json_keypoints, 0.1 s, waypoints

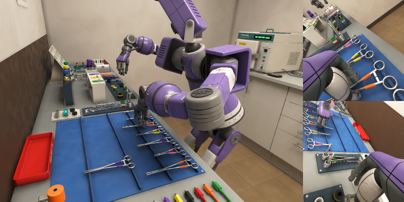R 298 -436 167, 0 0 -100, 71 70 0, 28, tips 15 25 125, 24 68 125, 6 68 125, -10 40 66. L 330 6 19, 0 0 -100, 0 100 0, 13, tips 14 -31 125, 24 -60 126, 6 -60 125, -10 -40 61. Base. Camera 620 762 462, -37 -85 -37, -92 39 3
{"right": {"points": [298.4, -436.9, 287.0, 281.2, -453.3, 167.0, 315.7, -419.5, 167.1], "thumb": [14.8, 24.9, 124.5], "index": [23.6, 68.4, 125.2], "middle": [6.0, 67.8, 125.3], "ring": [-10.0, 40.3, 66.0]}, "left": {"points": [330.2, 5.2, 139.4, 330.3, 22.2, 19.5, 330.4, -11.0, 19.4], "thumb": [14.2, -31.4, 124.7], "index": [24.3, -59.5, 126.1], "middle": [6.5, -59.6, 125.3], "ring": [-9.8, -40.1, 60.7]}, "base": [0.0, 0.0, 0.000]}

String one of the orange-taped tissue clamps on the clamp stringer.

{"right": {"points": [298.3, -436.8, 287.5, 281.4, -452.9, 167.4, 315.8, -420.2, 167.6], "thumb": [14.8, 24.7, 124.3], "index": [23.7, 67.9, 125.4], "middle": [6.0, 68.0, 125.4], "ring": [-10.0, 40.3, 66.3]}, "left": {"points": [331.7, -0.8, 161.4, 332.1, 9.8, 41.4, 332.0, -10.7, 41.3], "thumb": [16.0, -44.3, 120.8], "index": [22.9, -52.4, 124.1], "middle": [6.1, -55.0, 123.5], "ring": [-9.8, -41.1, 57.2]}, "base": [-0.4, 0.2, 0.000]}
